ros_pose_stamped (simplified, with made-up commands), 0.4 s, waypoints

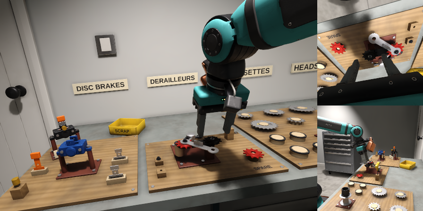R 506 -2 922, 30 -8 -95, 25 97 0, 60. Camera 175 264 1108, 91 -33 -26, -36 -93 -8
pose: {position: {x: 0.5056, y: -0.0020, z: 0.9221}, orientation: {x: 0.126, y: 0.980, z: -0.020, w: 0.156}}
gripper: {position: 0.0600}

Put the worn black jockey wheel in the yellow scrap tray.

pose: {position: {x: 0.5132, y: -0.0038, z: 0.8987}, orientation: {x: 0.127, y: 0.979, z: -0.020, w: 0.157}}
